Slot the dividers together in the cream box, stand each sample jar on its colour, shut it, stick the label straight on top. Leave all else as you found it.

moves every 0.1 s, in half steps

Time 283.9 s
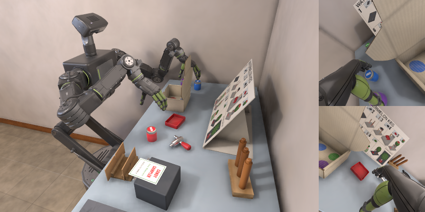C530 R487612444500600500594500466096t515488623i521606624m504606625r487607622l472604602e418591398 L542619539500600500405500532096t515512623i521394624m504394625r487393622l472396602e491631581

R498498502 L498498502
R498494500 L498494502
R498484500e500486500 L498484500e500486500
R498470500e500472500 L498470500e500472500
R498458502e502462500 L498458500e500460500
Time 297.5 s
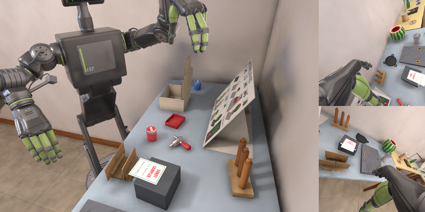C530 R411597361500600500569500427096t515488623i521606624m504606625r487607622l472604602e333587399 L516530384500600500445500583096t515512623i523394624m506394625r490460571l479462566e506532461

Lt500499500i500501500m500501500r500499495l500499494
L492496500498510498500t500488501i500515501m500512500
L480496495496524496500t500488501e506498504
L474496491496532496500t500486501i501513500m500512500r500500499e506498506
L471498489496534496500t500487500i501511500m500512500
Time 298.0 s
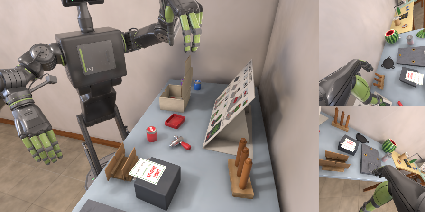C530 R411597361500600500569500427096t515488623i521606624m504606625r487607622l472604602e333587399 L513530382502600498458503591076t515499624i523410625m506406625r490459566l479461560e507532462

L471502489496536496500t500487500i500512500m500512500
L471504489496536494500t500487500i500512500m500512500
L474506491494534494500t500489500i500512500m500512500
L472510491496536496500t500490500i500511500m500512500
L474512491496536496500t500491500i500505500m500511500
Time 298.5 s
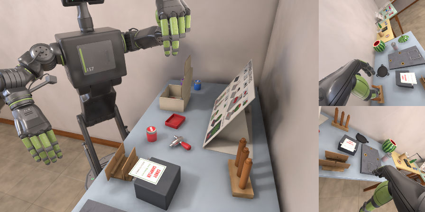C530 R411597361500600500569500427096t515488623i521606624m504606625r487607622l472604602e333587399 L505532378505600493490508599038t515480624i524429625m506426625r490460566l479461560e507536461

L474514491496534496500t500497500i500504500m500505500
L474520493496534494500t500497500m500503500
L474520493496536494500t500498499m500502499
L474524493496536496500t501492498i499504499m500505498r500500498l500499498
L474526495496536496500t500499500i500499500m501500500r499500500l500499500
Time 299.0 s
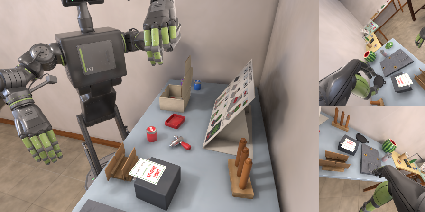C530 R411597361500600500569500427096t515488623i521606624m504606625r487607622l472604602e333587399 L498537375507599487524511597024t515473624i524434625m506434624r490460566l479461559e507542459

L476530495496534496500i500499500m500499501r500500501
L476532497496534496500m500498501r500500501
L476536497496536494500
L476536497496536494500
L476540499498536496500
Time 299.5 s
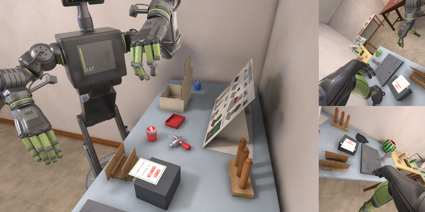C530 R411597361500600500569500427096t515488623i521606624m504606625r487607622l472604602e333587399 L491547372507598481555512583026t515474624i524433625m506433625r490460566l478460560e506549458

L476544499498534496500
L476546499496534494500
L476548501496536494500
L478550503498536496500
L478554503498534496500
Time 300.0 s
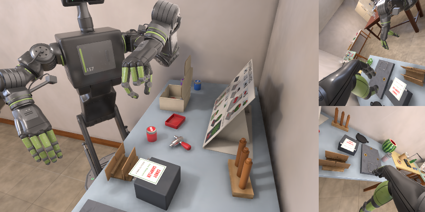C530 R411597361500600500569500427096t515488623i521606624m504606625r487607622l472604602e333587399 L484560371504597476579511560026t515474624i524433625m506433625r490460566l478460560e504557456

L476558503496534494500
L476558505496536494500
L478562507498536496500
L478564507498534496500
L476570509498536494500
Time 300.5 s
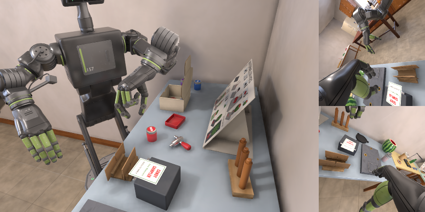C530 R411597361500600500569500427096t515488623i521606624m504606625r487607622l472604602e333587399 L478577371501596473595508531026t515474624i524433625m506433625r490460566l478460560e501566455

L476570511496536494500e492522498
L478572511498536496500e494514502
L480574511498534496500e490514498
L477578513498536496500e488512497
L477580515498536494500e490506496
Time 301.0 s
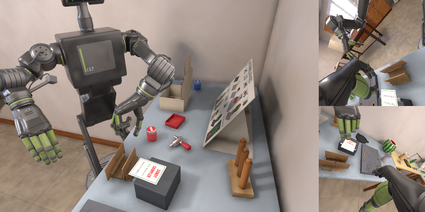C530 R411597361500600500569500427096t515488623i521606624m504606625r487607622l472604602e333587399 L471598373495596471600504497026t515474624i524433625m506433625r490460566l478460560e499571455

L479584515496536494500e490502494
L479584517496534496500e486504491
L485564515498526498500e484502493
L492528508
hold
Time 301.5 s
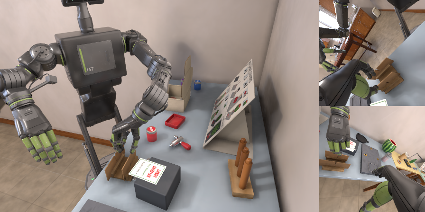C530 R411597361500600500569500427096t515488623i521606624m504606625r487607622l472604602e333587399 L466616376491595470596500473026t515474624i524433625m506433625r490460566l478460560e497572454

hold
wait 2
L500496506
L502494508
hold
hold
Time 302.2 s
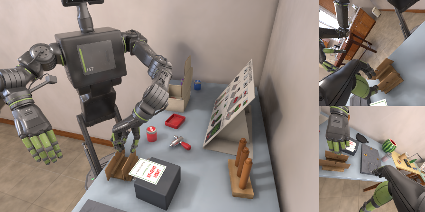C530 R411597361500600500569500427096t515488623i521606624m504606625r487607622l472604602e333587399 L467616376491595470596500473026t515474624i524433625m506433625r490460566l478460560e497573454

hold
L500518506
L500538510e502510504
L502542508
L502534504
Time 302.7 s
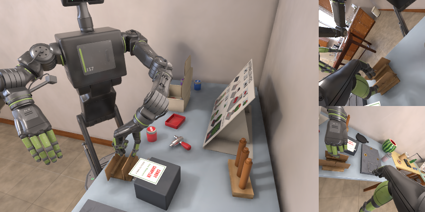C530 R411597361500600500569500427096t515488623i521606624m504606625r487607622l472604602e333587399 L467622377491595470596500473026t515474624i524433625m506433625r490460566l478460560e498574455

L500530504
L498522504
L498510504
hold
hold
Lt500495500i500505500m500505500
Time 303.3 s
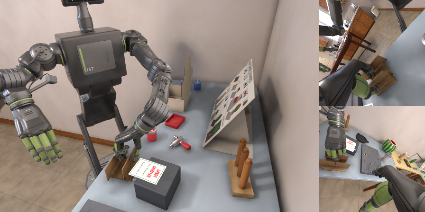C530 R411597361500600500569500427096t515488623i521606624m504606625r487607622l472604602e333587399 L467628377491595470596500473026t515474624i524433625m506433625r490460566l478460560e496577455

hold
Lt500495500i500505500m500505500
Lt500496500i500505500m500505500
Lt500496500i500505500m500505500
Lt500496500i500505500m500505500
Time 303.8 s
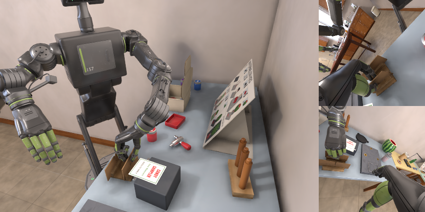C530 R411597361500600500569500427096t515488623i521606624m504606625r487607622l472604602e333587399 L467628377491595470596500473011t515467624i524441625m506441625r490460566l478460560e497577455

Lt500496500i500505500m500505500
Lt500496500i500505500m500505500
Lt500496500i500506500m500505500
Lt500495500m500504500
Lt500494498i499503498m500503498
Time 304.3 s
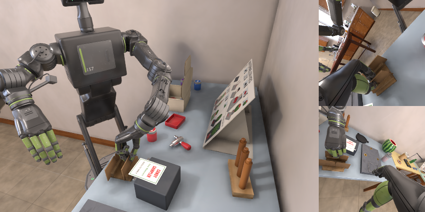C530 R411597361500600500569500427096t515488623i521606624m504606625r487607622l472604602e333587399 L467628377491595470596500473000t515463625i524448626m506447626r490460566l478460560e497577455

Lt502482493i497507496m499507495r500500497l501500498
Lt503472486i496512493m499512492
L500498504t504471485i497514493m499514492r500500497l501500497
Li497515493r500500497
Lt503473486r500500497l500500498
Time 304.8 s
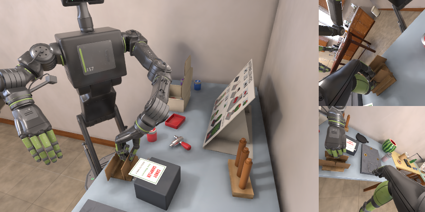C530 R411597361500600500569500427096t515488623i521606624m504606625r487607622l472604602e333587399 L467628377491595470596500473000t515460624i524448625m503448625r490460562l479460557e497577455

Lr500500497l500500498
Li499516493r500500497l500500498
hold
L500494504r500499497l500499498
L500480504e504486498
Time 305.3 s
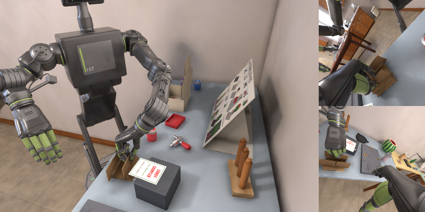C530 R411597361500600500569500427096t515488623i521606624m504606625r487607622l472604602e333587399 L467627377491595470596500473000t516461624i527450624m502450624r490460558l479460553e497577455

L500464504e508478498
L500450504t501470486r500499499l500499498
L502442504
L502438504
L500442504m503513492r499499499
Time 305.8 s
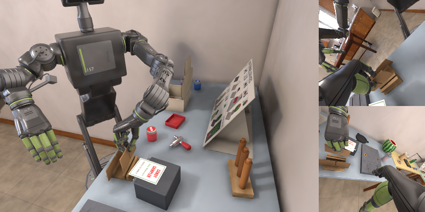C530 R411597361500600500569500427096t515488623i521606624m504606625r487607622l472604602e333587399 L467615377491595470596500473000t516462624i527450624m502449624r490458557l478458551e500571455

L498462504
hold
Li492514493m499512493r500499500
hold
Lm498511494
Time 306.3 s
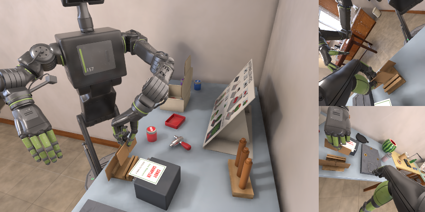C530 R411597361500600500569500427096t515488623i521606624m504606625r487607622l472604602e333587399 L467610377491595470596500473000t516461624i527451624m509448625r490457556l478458551e500569455

hold
L500496504500498500500
L496466502500490498500
L492424500500478498500
L488400501500470498500e522452509
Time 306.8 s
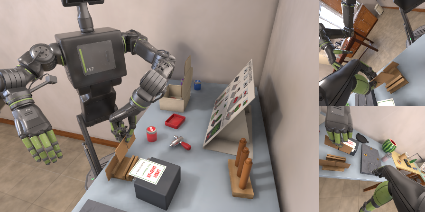C530 R411597361500600500569500427096t515488623i521606624m504606625r487607622l472604602e333587399 L466605377494595470598500478000t516461624i527451624m508448625r490457556l478458551e502566455

L486402503500466498500e520446505
L486412503500464498500t502470485
L486426503500464498500
L486438501498464498500
L488452501498464498500
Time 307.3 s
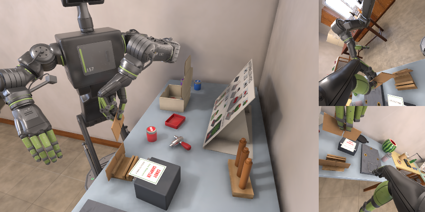C530 R411597361500600500569500427096t515488623i521606624m504606625r487607622l472604602e333587399 L463581376507595470599497513000t516461624i527451624m508448625r490457556l478458551e507554458

L488462503498464500500
L490470504498466500500
L490480504496466500500
L490488504496464498500t503470485i492514492m497512493
L490498504496464498500e506478508
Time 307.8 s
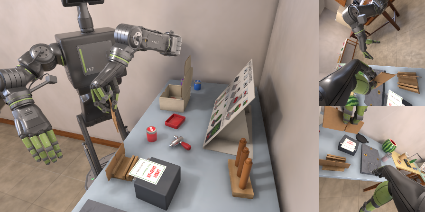C530 R411597361500600500569500427096t515488623i521606624m504606625r487607622l472604602e333587399 L460574376518594472589497545000t516461624i526450624m508448625r490457556l478458551e510548460

L490506504496464500500
L490514504496464500500t504470485i495514493
L490522506496466500500
L490526506494466500500i498513494
L490532506494464500500i502511495m497513493
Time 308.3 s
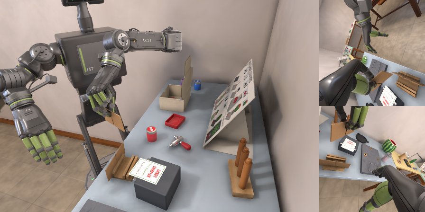C530 R411597361500600500569500427096t515488623i521606624m504606625r487607622l472604602e333587399 L458579377527593476569499572000t514461624i519449624m508448624r490457556l478458551e511545462

L490538508496464500500
L490544508496464502500i498514494
L490550508494466502500e487512489
L492554508494466502500
L492558510494464502500
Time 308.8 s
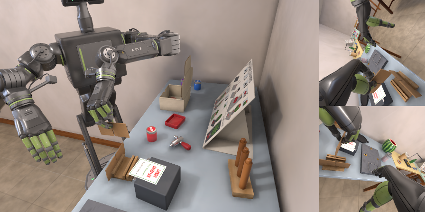C530 R411597361500600500569500427096t515488623i521606624m504606625r487607622l472604602e333587399 L455592378533593482542503590000t515460623i519448625m508449624r490457556l478458551e508548459

L490564510494464502500
L492568510494464502500
L490568510494466502500
L494550508496476502500t504471486i501514494m497514492
L498520506498490500500
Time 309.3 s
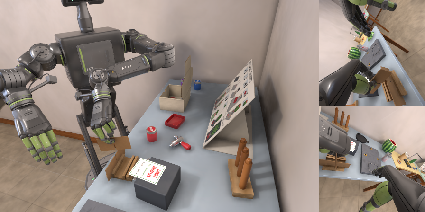C530 R411597361500600500569500427096t515488623i521606624m504606625r487607622l472604602e333587399 L453610380535593488513508599000t515460623i520448625m508449624r490457556l478458551e502559455

hold
hold
L502500502500508504500
L502506500500514506500e514504509
L502508500500518508500
